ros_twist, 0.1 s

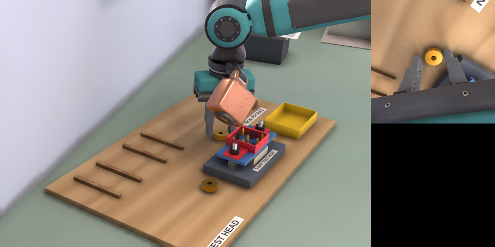R 663 265 35, 0 0 -100, -71 -70 0, 36. Camera 200 1178 575, 46 -76 -46, -84 -53 5

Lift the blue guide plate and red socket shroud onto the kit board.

twist: {linear: {x: -0.009, y: 0.004, z: 0.131}, angular: {x: 0.00, y: -0.01, z: -0.64}}
gripper: {position: 0.036}
